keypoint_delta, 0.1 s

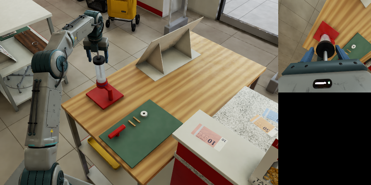R -203 787 1015, 0 100 0, 99 0 -11, 73. Camera 1044, 0 71 71, 100 0 0

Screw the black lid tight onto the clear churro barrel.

R500500500500500494501500506
